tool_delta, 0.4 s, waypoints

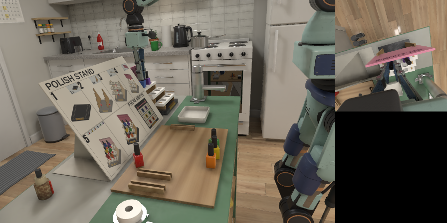R -133 208 1031, 0 100 0, 31 0 95, 14. Base. Camera 376, -3 35 93, 100 8 0

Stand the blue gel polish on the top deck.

R500500504500500500515 B500500500
